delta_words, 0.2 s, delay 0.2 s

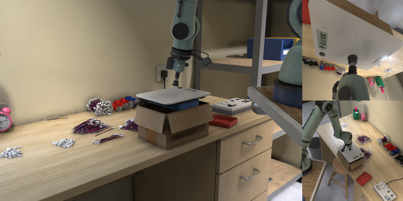R 81 192 988, -15 98 15, -24 11 -97, 40. Camera 382, 0 24 97, 100 1 0

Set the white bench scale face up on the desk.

R left 3 down 31 away 3 tipnear 3 tipright 3
